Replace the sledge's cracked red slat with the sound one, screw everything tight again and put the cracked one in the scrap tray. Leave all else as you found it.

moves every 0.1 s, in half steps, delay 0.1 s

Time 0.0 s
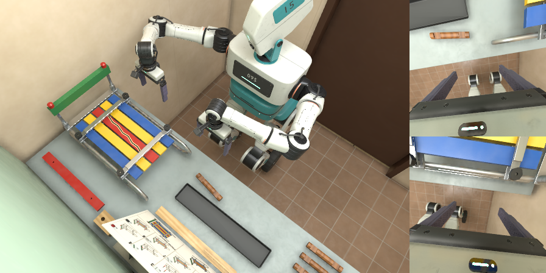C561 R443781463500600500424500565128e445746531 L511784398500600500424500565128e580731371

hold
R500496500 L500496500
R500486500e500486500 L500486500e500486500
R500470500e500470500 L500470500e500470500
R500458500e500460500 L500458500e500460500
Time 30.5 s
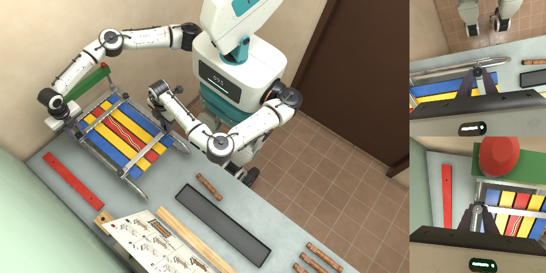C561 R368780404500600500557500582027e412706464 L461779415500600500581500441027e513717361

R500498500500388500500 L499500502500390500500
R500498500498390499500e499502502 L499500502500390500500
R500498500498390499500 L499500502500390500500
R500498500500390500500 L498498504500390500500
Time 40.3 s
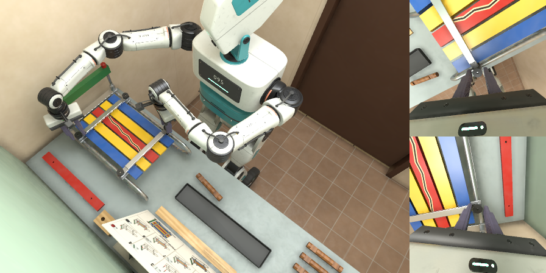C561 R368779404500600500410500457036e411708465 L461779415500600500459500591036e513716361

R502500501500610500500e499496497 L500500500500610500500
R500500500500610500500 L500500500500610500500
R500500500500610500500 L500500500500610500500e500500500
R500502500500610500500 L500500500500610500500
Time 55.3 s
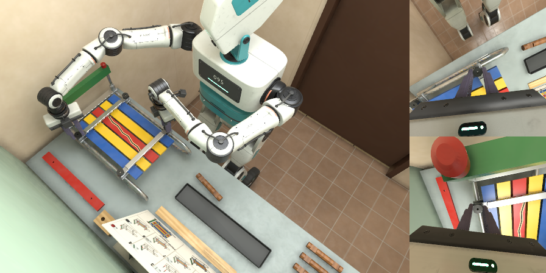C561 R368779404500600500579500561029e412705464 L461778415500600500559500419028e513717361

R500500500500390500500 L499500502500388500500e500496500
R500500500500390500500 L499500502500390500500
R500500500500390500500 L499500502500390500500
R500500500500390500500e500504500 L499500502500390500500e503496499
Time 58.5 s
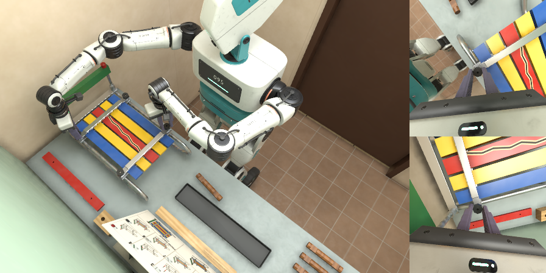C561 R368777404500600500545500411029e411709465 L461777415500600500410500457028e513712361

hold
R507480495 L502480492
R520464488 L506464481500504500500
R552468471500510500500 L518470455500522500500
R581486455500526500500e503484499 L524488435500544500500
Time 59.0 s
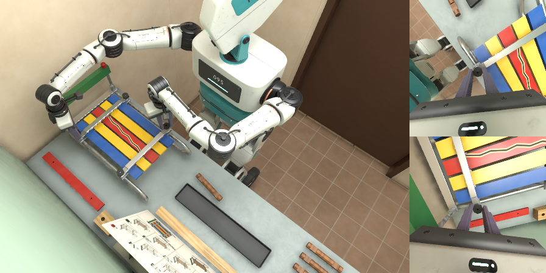C561 R370773403500600500545500411029e412707465 L461773413500600500409500458028e515710360

R595498447500552500500e506482489 L518500442500570500500
R601504443500576500500e510484481 L512506461498590499500
R602508446501588498500e514488471 L508508473498598499500
R600508445499590497500e516490466 L506506472498600499500
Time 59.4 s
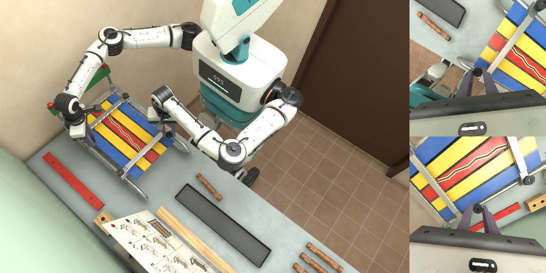C561 R387772393499600500518500402029e413703463 L465771402499600500400499497028e522712352

R598508446499586497500e519490460 L507506470500600500500
R588510450500580500500 L506506472500600500500
R562520465500556500500 L506506472498600499500
R533532481498530499500 L505506473498600499500
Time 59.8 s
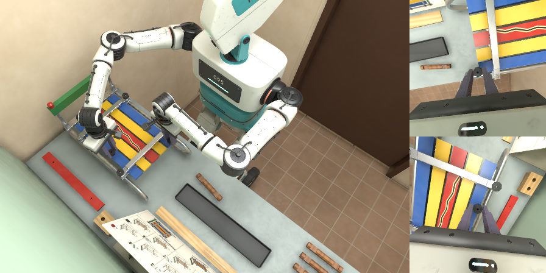C561 R410774380500600500448500415029e417701455 L467773395500600500432500573028e525714348

R513536493499512497500 L505506473500602500500e516502488
R503530499 L506508472500602500500e519502485
R500516500 L507506470500600500500e519508485
L508512473500596500500e516512488
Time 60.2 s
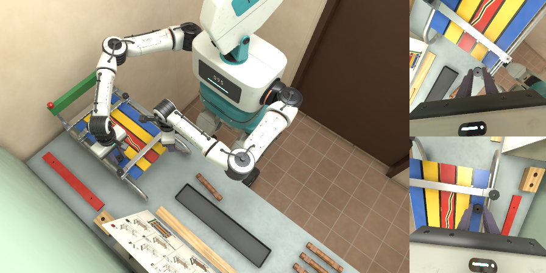C561 R415780377500600500437501423029e418704452 L468775389500600500502500600028e529716345

R499502502 L505542478498582499500e513522489
L504576484498562499500e514536492
L501600489499534502500
L500608496
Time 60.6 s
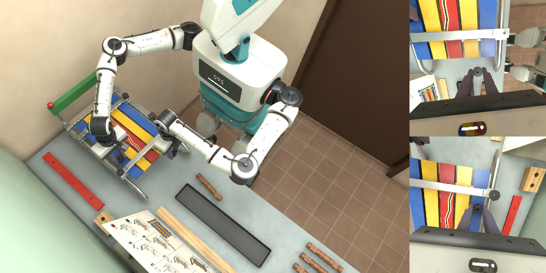C561 R415781378500600500437500423029e418704452 L469781384501600500555500583028e532721343

L500602500
L499586502500500500500
L499562502
L500540500
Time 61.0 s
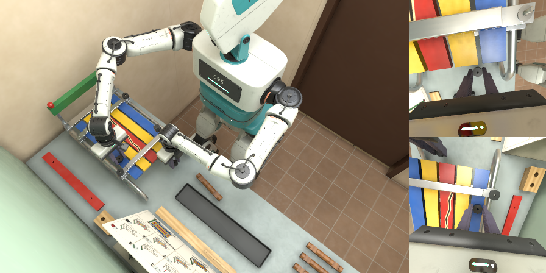C561 R415781378500600500437500423029e418704452 L469804383500600500563500578028e533732344

L500520500
hold
L500500500
hold
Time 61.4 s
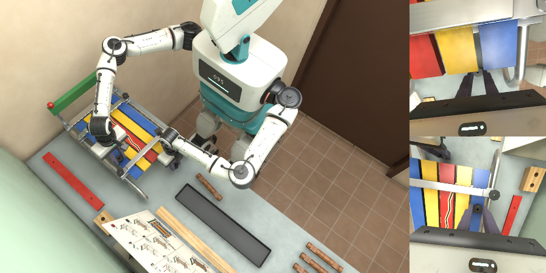C561 R415781378500600500437500423029e418704452 L469811384500600500563500578028e533735345

R500500500500500500515 L500500500500502500514
R500500500499500502508 L500500500500502500509
hold
hold
hold
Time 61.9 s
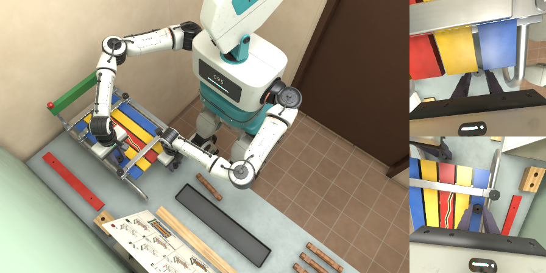C561 R415781378500600500437500423033e417704452 L469811384500600500564500577037e533735345

hold
R500496500 L500496500
R500480500 L500480500
R495464504500506500500 L500458500
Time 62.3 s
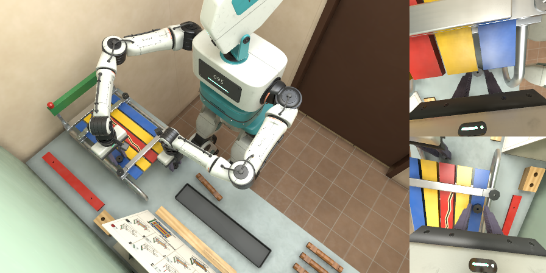C561 R415780378500600500437500423037e417704452 L469810384500600500564500577037e533735345

R476458519501528498500 L500432500e500460491
R453462536501550498500 L498412499e498450492
R435478553500570500500e482484550 L500402500e498448492
R424494564500582500500e480488558 L499398502500502500500e496448498
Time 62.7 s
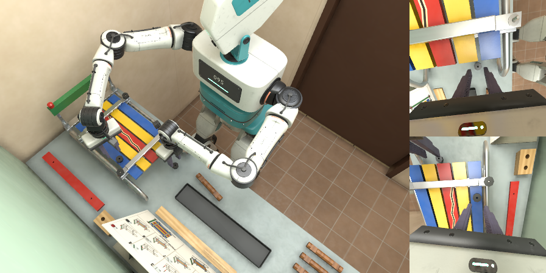C561 R408772383500600500418500442037e416701456 L469794384500600500564500577037e533728343

R421502566500588500500e481496556 L494400511500518500500e488448505
R419504565500588500500e483502548 L489414521501538498500
R419504565500588500500e486502542 L480448532501562498500
R422504565500588500500e490502540 L473482542500582500500
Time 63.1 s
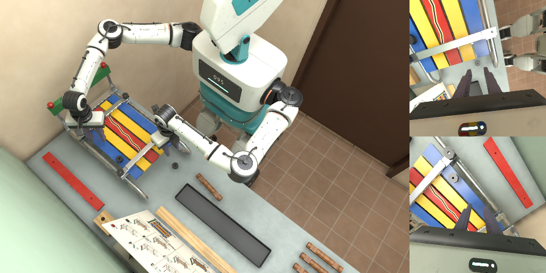C561 R390772398500600500400500505037e412699469 L468774387500600500578500563037e531717344

R426502560502582501500 L472498547500590500500
R435504553502572501500 L472502547500590500500
R459516534500546500500 L472502547500590500500
R480526516500522500500 L472500547499590502500
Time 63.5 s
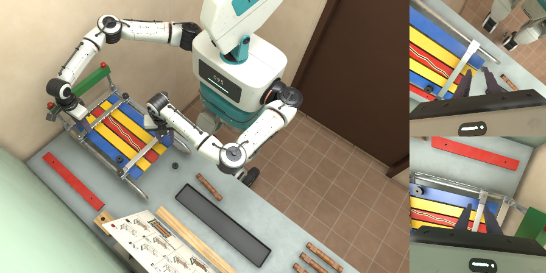C561 R375773410500600500419500559037e410701476 L462774397501600500600499500037e522716351

R493518505 L473498545499586502500e468496535
L477500538502576501500e471494532
L484512525502552501500e486500517
L491520513499528502500e493512508
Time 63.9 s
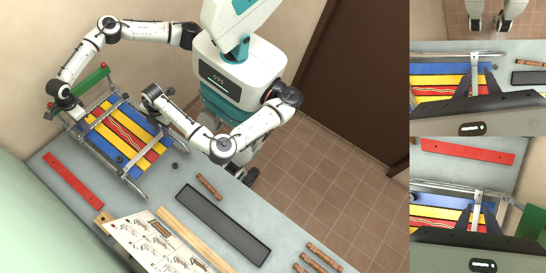C561 R374776411500600500423500564037e410702477 L457773405501600500585499447037e515715359

Re501494498 L495514504499512502500e496508503
L499506502
hold
hold
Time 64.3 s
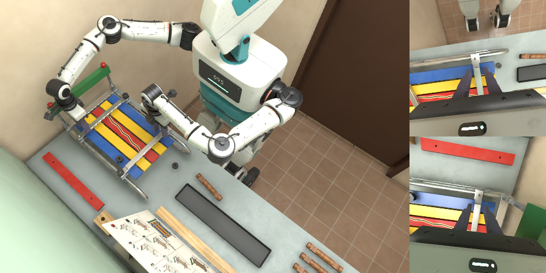C561 R374777411500600500423500563037e410702477 L456776407500600500577500436037e514717360

R500512500500500500497 L497512501500500500497
R500526500 L496524503
R500530500500500500507 L496528503501498498507
R500524500 L499524502
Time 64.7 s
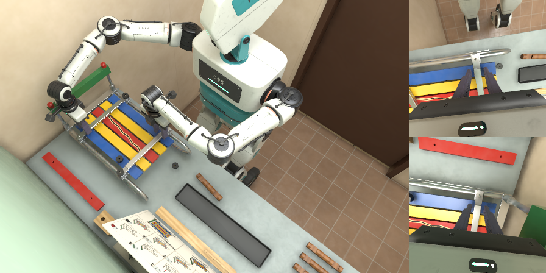C561 R374780411500600500423500563037e410703477 L455780407500600500577500436037e513718360

R500512500 L500514500
R500504500
hold
R500500500500500500478 L502500501500500500478
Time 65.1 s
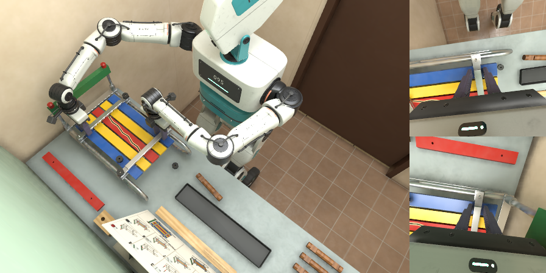C561 R374782411500600500423500563034e409704477 L455782407500600500578500437034e513720361

hold
L500500500
hold
hold
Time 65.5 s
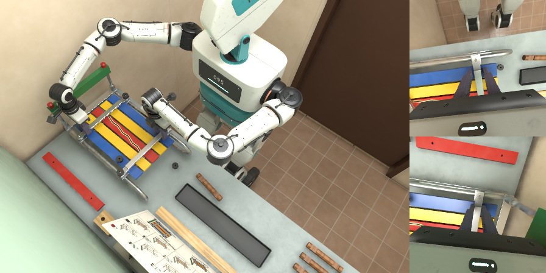C561 R374782411500600500423500563022e409704477 L455782407500600500578500437025e513720360

hold
hold
R500498500 L500498500502500501500
R500494500497500501500 L500494500503500499500
R500488500495500504500 L500490500504500497500
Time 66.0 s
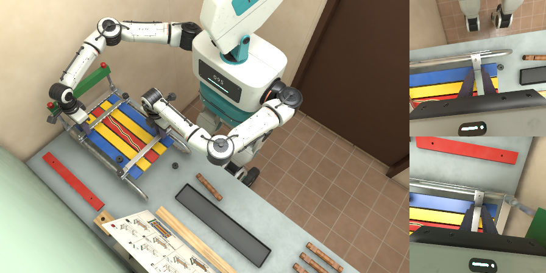C561 R374782411500600500423500563022e409704477 L455782407500600500578500437021e514720360

R500486500495500504500 L499486502505500496500
R500486500495500504500 L500484500506500494500
R500484500494500503500 L498486499506500497500
R502486501494500503500 L498488499506500497500
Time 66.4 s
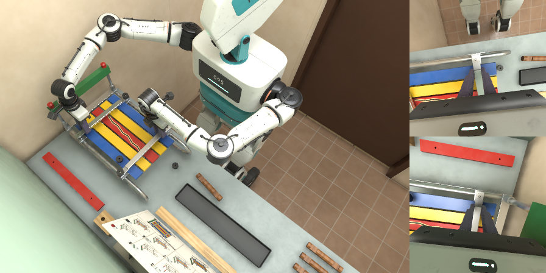C561 R374780411497600496423500563022e409703481 L455779407504600504578500437021e513720361

R500490500496500503500 L498490499
R500492500 L500492500
L501494498501500498500
R500494500499500502500
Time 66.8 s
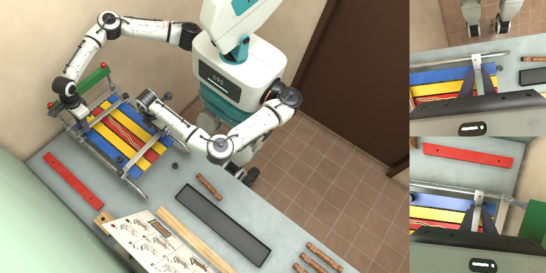C561 R374778411495600494423500563022e409703484 L455778407505600507578500437021e513719361

hold
R503494499
R508494493499496502500 L506496494500504500500
R518494487499490502500 L515496485500510500500
R533496477500482500500 L527498476500518500500
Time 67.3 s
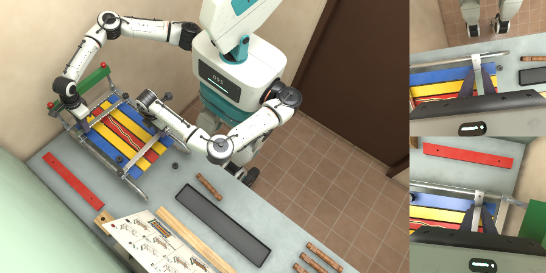C561 R374778411495600494422500563022e409702484 L456778407506600507576500436021e513719360

R543500471501474498500e504490484 L534500466499524502500
R557506467504468497500 L542506457496530503500
R564512466506464497500 L544510449495534504500
R568514471509462496500 L542512443494534506500e550498454
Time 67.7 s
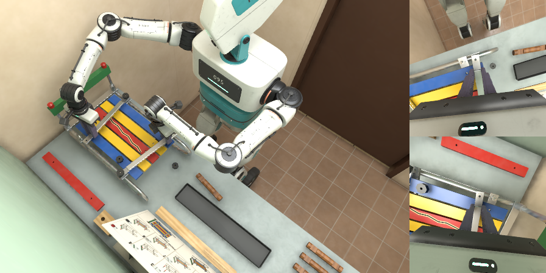C561 R385779404497600494411500545022e410701480 L463779399505600504563501422021e520721353

R570512476506464497500 L539512441494534506500
R571504482504464497500e503494481 L535506439496534503500
R571502486504464497500e504488488 L531502439497534501500
R573502492503464499500 L525504436498532504500
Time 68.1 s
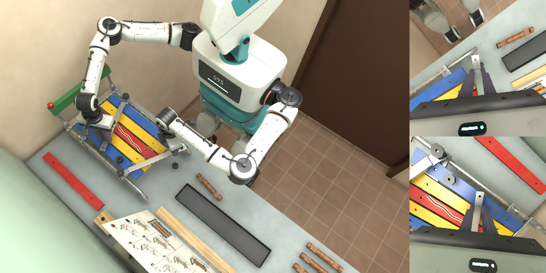C561 R400781399499600497402500519022e411701475 L471781386502600502540500408021e531721344

R573500496503464499500 L521504436498532504500
R572498501501464498500 L515502442499528502500
R574498506501464498500 L511502451497522501500
R573500512501464498500 L507502463496516503500
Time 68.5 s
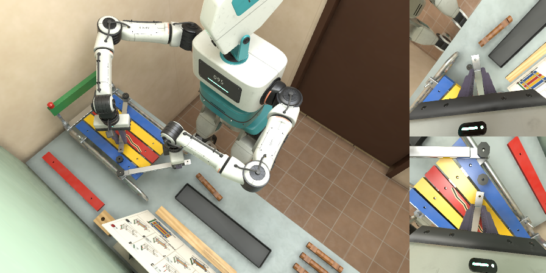C561 R416781398500600498400500491022e411700474 L475782373501600501517501402021e541721338

R571500516503464499500e503490499 L504502475497510501500
R570500522503466499500e503490499 L502500488497504501500
R568500526503464499500e502492501
R567500532503464499500e501496503
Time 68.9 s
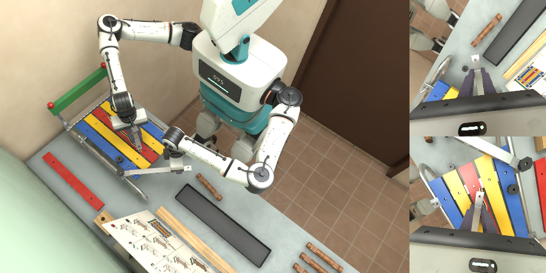C561 R430781401500600498406499467022e411698474 L476782368500600500510500400021e544721337

R563502534503466499500e502496501
R554502534503470499500e502496501
R545502531503474499500e502494501
R532502524502480501500
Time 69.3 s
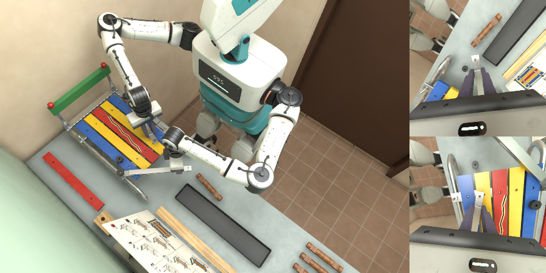C561 R445782409501600499419500442022e411697475 L476782368500600500510500400021e544721337

R520502518502488501500
R509500509
hold
R500500500502500501500
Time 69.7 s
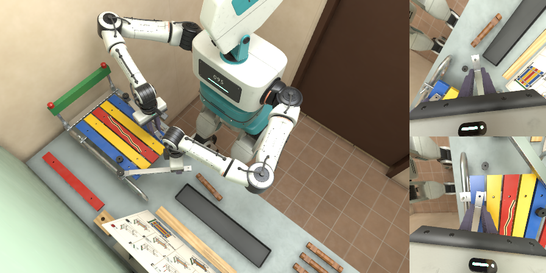C561 R448782412500600499424500435022e411697475 L476782368500600500510500400021e544721337

hold
hold
R500500500500500500515 L501500498500500500515
R500500500500500500510 L501500498500500500510
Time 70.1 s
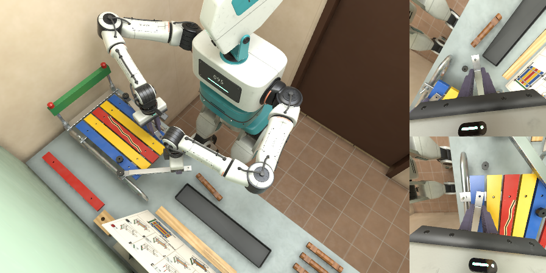C561 R448782412500600500424500435022e412697475 L476782368500600500510500400021e544721337

hold
hold
hold
hold
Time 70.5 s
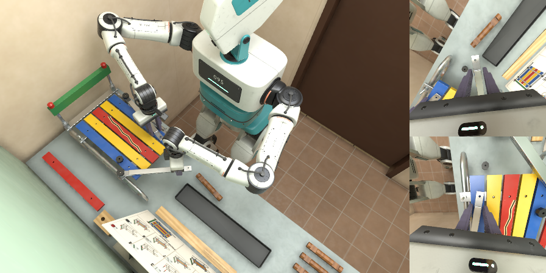C561 R448782412500600500424500435032e412697475 L476782368500600500510500400031e544721337

R500496500 L499498502
R499482502 L499482502500498500500
R491466500500498500500 L496464503500490500500
R463466493500494500500 L485464506500464500500
R431478490500490500520 L476478510500436500468
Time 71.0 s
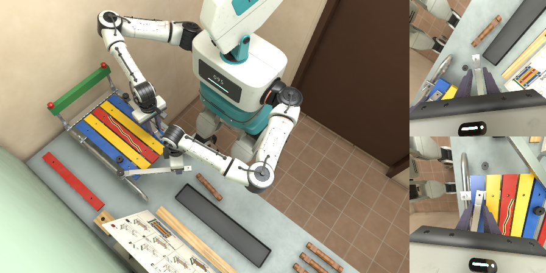C561 R448779412500600500424500435032e412696476 L476778368500600500513500401031e543719337

R411490488500486500500 L469490511500420500500
R403498486500484500500 L468496512500414500500
R407502486502486501500e497508510 L467500514500410500500e469492515
R418504487501488503500 L467502514500410500500e470492518
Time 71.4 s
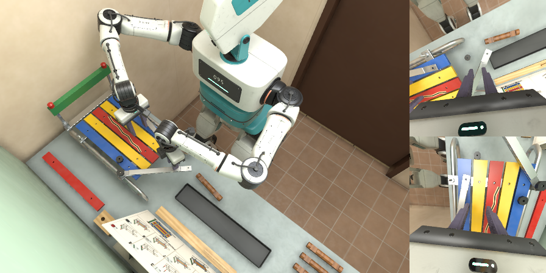C561 R430775409501600500431500427052e410698482 L470775371500600500564500423014e537718340

R444512490499490502500 L468500512499410502500e473494517
R472520496 L468500512499410502500
R489514499 L467498514500410500500
L467500514500410500500
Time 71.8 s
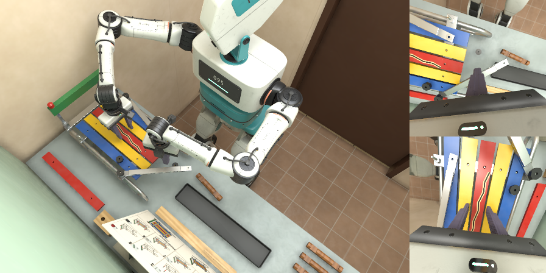C561 R417778407501600500436501423052e410701482 L463775374500600500598500481000e531717344

L468500512500410500500
L468500512499412502500e472494521
L470500513499418502500e475490521
L473502513500426500500
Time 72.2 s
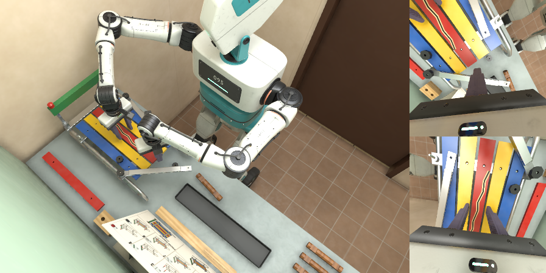C561 R417779407500600500436500423052e410701482 L456775377500600500588500547000e525717349

L483516507500452500500
L494528503500478500500
L499520502
L500506500499498502500
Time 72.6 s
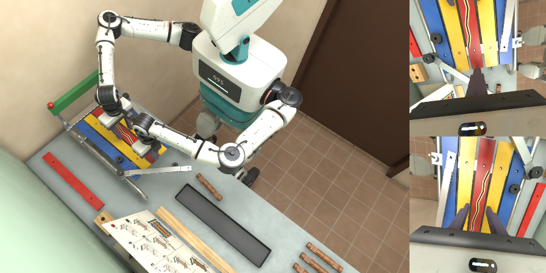C561 R417779407500600500436500423052e410701482 L452778378501600500564500577000e521718352

hold
hold
R500508500 L500510500
R500516500 L502520501
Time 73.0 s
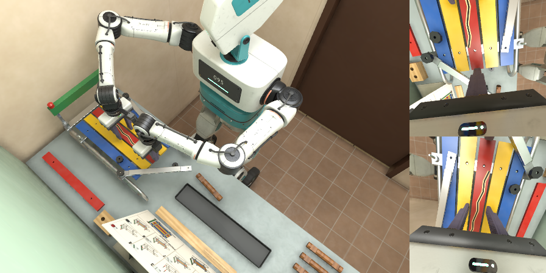C561 R417779407500600500436500423052e410701482 L452779379500600500563500577000e522718351

R500520500 L503520499
R502518501 L501514498
R502510501 L500510500
R500504500 L500510500
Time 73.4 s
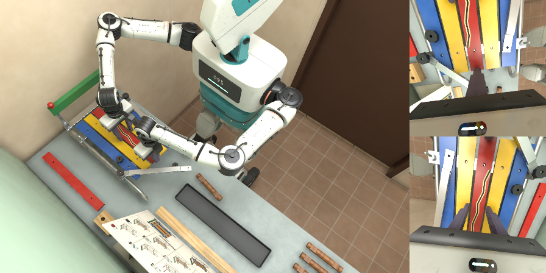C561 R417782407500600500436500423052e409702481 L452783378500600500564500577000e522720351

hold
hold
hold
R498500499500500500468
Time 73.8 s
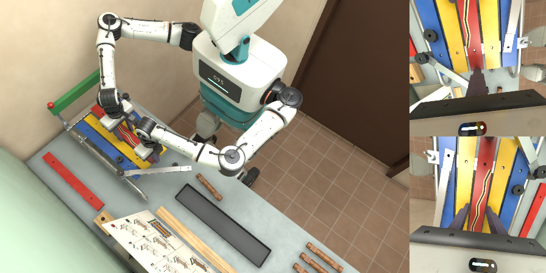C561 R417783407500600500436500423052e409702481 L452784378500600500564500577000e522721351

hold
R500500500
hold
hold
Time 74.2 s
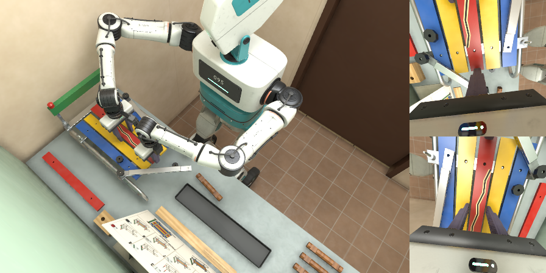C561 R417783407500600500436500423052e409702481 L452784378500600500564500577000e522721351

L499504502
hold
hold
L503484499
R500496500 L506462494
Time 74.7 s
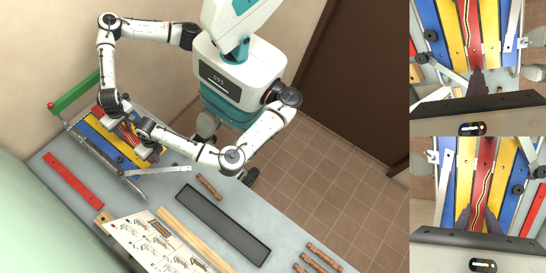C561 R417783407500600500436500423039e409702481 L452784378500600500564500577000e522721351

R500476500 L511436483
R508456502 L519424474501498498540
R534446516498500499500e505474521 L523434453501498498540
R563448530496500495500e504474534 L527452437500500500540
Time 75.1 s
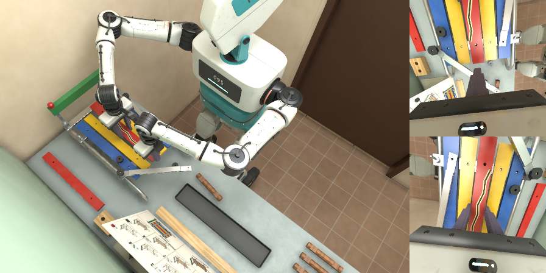C561 R418777408500600500436500423039e410701482 L455770374500600500563500578000e524715349

R583464540495500493500e502484542 L523470444500500500540
R588480543496500491500e502494538 L515484460500500500540
R572490535498500492500 L507492479500500500533
R551494523498500495500
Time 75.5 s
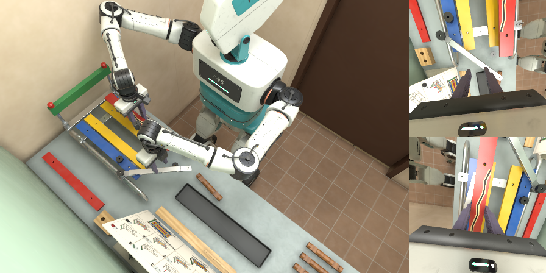C561 R434770415504600496436499423039e410697490 L459764364500600500563500578040e530712345

R527498513
R509500505499500497500
hold
hold
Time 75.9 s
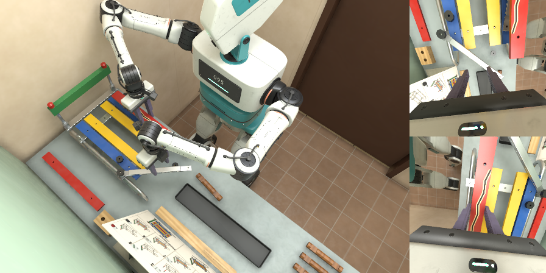C561 R441769418507600494436500423039e411697493 L460764363500600500563500578054e531711344

R501500498
L501500498 B500500499
B500500498
R501498498500498500500 L501500498 B500500496
